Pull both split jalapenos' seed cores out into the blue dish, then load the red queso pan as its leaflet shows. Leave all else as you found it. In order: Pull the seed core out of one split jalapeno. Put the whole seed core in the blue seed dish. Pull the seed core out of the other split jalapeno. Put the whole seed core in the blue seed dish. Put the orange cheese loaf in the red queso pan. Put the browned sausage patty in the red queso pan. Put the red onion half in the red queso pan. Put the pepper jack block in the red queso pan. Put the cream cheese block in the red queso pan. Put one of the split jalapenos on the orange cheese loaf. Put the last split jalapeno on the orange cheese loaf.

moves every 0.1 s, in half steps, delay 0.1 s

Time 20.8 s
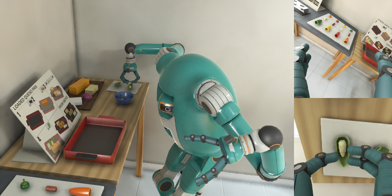C527 R481698683500600500400500508015t500484630i512516631m488515631e554642694 L545645429407537500484458589126t500575645i512426647m488426647e625683465

R501528498
R500522500
R500514500
R500506500
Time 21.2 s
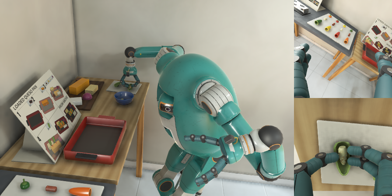C527 R481702683500600500400500508015t500484630i512516631m488515631e554644693 L545645429407537500484458590126t500575645i512426647m488426647e625683465

hold
hold
Rt500504500i500495500m500495500
hold
Rt500504500i500495500m500495500
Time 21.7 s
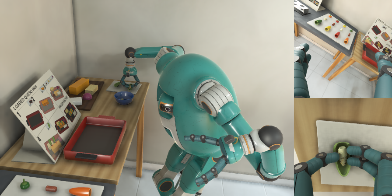C527 R481702683500600500400500508010t500486630i512513631m488513631e554644693 L545645429407537500484458589126t500575645i512426647m488426647e625683465

Rt500500499i500499499m500499499
Rt500502498i500498498m500498498
Rt500504497i500497497m500497497
Ri500497498m500497498
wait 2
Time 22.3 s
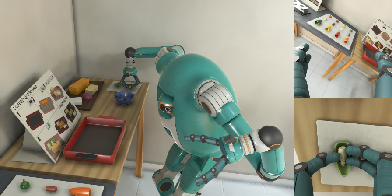C527 R481703683500600500400500508010t500485629i512513631m488513631e554644693 L545645429407537500484458589126t500575645i512426647m488426647e625683465

R500500500496498500500t500505497i500495498m500495498
R499500502490498502500
R499500502486500502500
R499500502484500501500
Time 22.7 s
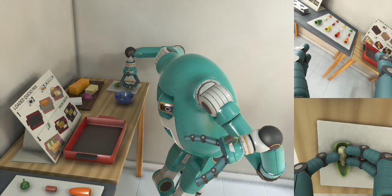C527 R481702683500600494400500507010t500485630i512513631m488512631e555645693 L545645429407537500484458589126t500575645i512426647m488426647e625683465

R499500502484500501500
R499500502483500503500
R502500501486500502500
R502500501488500501500
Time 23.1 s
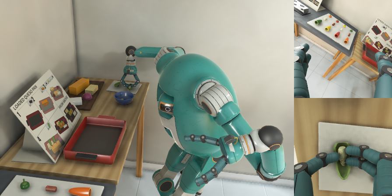C527 R480702683498598482400500507010t500485630i512513631m488512630e556647692 L545645429407537500484458589126t500575645i512426647m488426647e625683465

R500502500
hold
hold
R500492500
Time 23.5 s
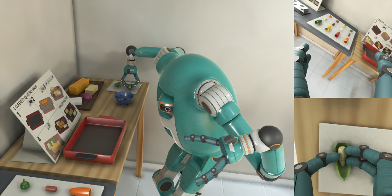C527 R480702683498598479400500507010t500485630i512513631m488512630e556647692 L545645429407537500484458589126t500575645i512426647m488426647e625683465

R500480500
R500466500
R500456496
R498446477491500500500
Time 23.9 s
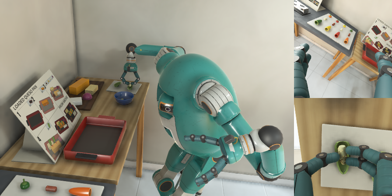C527 R480695682498598479400500507010t500485630i512513631m488512631e556644693 L545645429407537500484458589126t500575645i512426647m488426647e625683465

R496442451484500501500
R492454424475500501500
R490470405468500502500
R490482396465500502500
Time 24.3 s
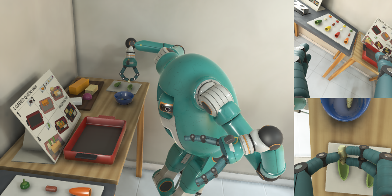C527 R479685667497593463400500507010t500485630i512513631m488512631e554645693 L545645429407537500484458589126t500575645i512426647m488426647e625683465

R491492394465500502500
R489500398466500501500
R489506407468500502500
R493508429477500502500
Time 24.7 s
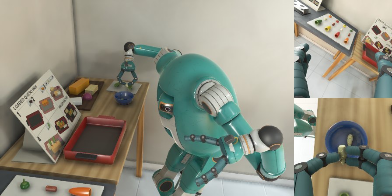C527 R476685645496581442400500507010t500485630i512513631m488512631e551654692 L545645429407537500484458589126t500575645i512426647m488426647e625683465

R497506453484500501500e496518496
R498504477490500502500
hold
hold
